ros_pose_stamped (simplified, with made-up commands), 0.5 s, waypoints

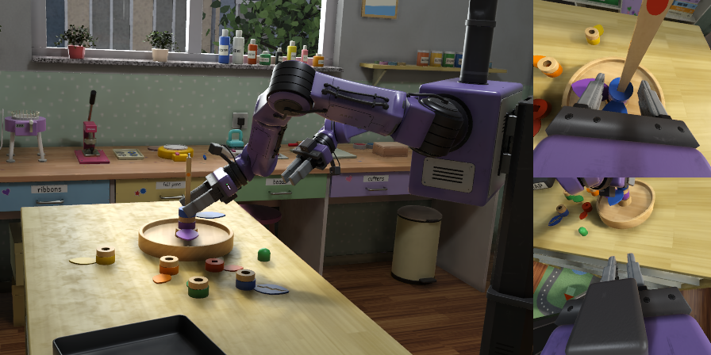R 489 11 141, 29 76 -58, 93 -36 0, 20. L 625 289 98, 61 55 -57, 67 -75 0, 60. Camera -254 1569 543, 45 -86 -23, -88 -47 6
right_pose: {position: {x: 0.4892, y: 0.0108, z: 0.1411}, orientation: {x: -0.730, y: -0.504, z: -0.380, w: 0.261}}
right_gripper: {position: 0.0201}
left_pose: {position: {x: 0.6247, y: 0.2888, z: 0.0979}, orientation: {x: -0.829, y: -0.316, z: -0.431, w: 0.164}}
left_gripper: {position: 0.0600}

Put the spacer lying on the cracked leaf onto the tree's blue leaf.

right_pose: {position: {x: 0.4893, y: 0.0109, z: 0.1413}, orientation: {x: -0.732, y: -0.501, z: -0.380, w: 0.262}}
left_pose: {position: {x: 0.5989, y: 0.2756, z: 0.1070}, orientation: {x: -0.830, y: -0.314, z: -0.433, w: 0.161}}
